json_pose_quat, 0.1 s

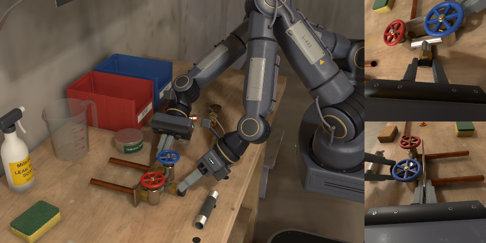R 506 350 45, 0 86 -50, 100 0 0, 4. L 411 422 29, 65 37 -67, 0 -88 -48, 31. Camera 126 1206 706, 30 -81 -51, -94 -35 0
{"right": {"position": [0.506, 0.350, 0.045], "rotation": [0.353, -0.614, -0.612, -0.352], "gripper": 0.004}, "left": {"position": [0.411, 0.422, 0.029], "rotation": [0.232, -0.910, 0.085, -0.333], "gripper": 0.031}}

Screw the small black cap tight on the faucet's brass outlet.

{"right": {"position": [0.506, 0.352, 0.045], "rotation": [0.352, -0.614, -0.611, -0.355], "gripper": 0.000}, "left": {"position": [0.411, 0.421, 0.029], "rotation": [0.231, -0.911, 0.086, -0.332], "gripper": 0.046}}
